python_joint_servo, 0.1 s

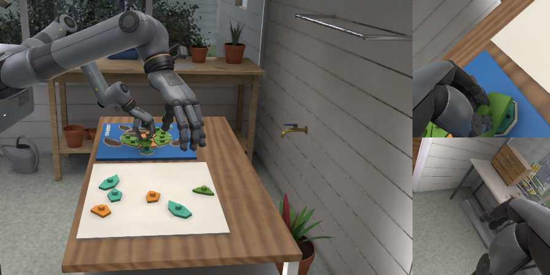R joints 92 60 -57 38 -123 85 -141, 739 -430 1230, 0 0 -100, 69 -72 0, 96, tips 17 -13 122, 29 106 123, 6 107 125, -18 107 121. L joints -10 112 -38 123 10 -23 104, 456 430 882, 1 1 -100, -98 -19 -1, 12, tips 16 -32 123, 25 -61 124, 6 -60 124, -14 -43 57. Torso joints 678. Base. Camera 871 -1325 1560, -8 93 -35, 99 10 4
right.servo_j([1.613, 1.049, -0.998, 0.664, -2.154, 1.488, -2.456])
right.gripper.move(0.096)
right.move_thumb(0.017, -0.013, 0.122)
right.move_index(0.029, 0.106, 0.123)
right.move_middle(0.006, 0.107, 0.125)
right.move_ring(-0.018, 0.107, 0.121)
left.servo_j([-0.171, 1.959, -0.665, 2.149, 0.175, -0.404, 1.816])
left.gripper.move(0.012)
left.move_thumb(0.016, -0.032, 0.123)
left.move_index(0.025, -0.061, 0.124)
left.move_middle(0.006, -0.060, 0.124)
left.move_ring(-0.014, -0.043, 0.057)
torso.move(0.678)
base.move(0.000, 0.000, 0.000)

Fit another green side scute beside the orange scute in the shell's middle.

right.servo_j([1.613, 1.050, -0.998, 0.665, -2.154, 1.488, -2.455])
right.move_index(0.029, 0.106, 0.124)
left.servo_j([-0.172, 2.044, -0.746, 2.117, 0.048, -0.397, 2.109])
left.gripper.move(0.000)
left.move_thumb(0.018, -0.045, 0.120)
left.move_index(0.024, -0.055, 0.122)
left.move_middle(0.006, -0.056, 0.122)
left.move_ring(-0.013, -0.043, 0.057)
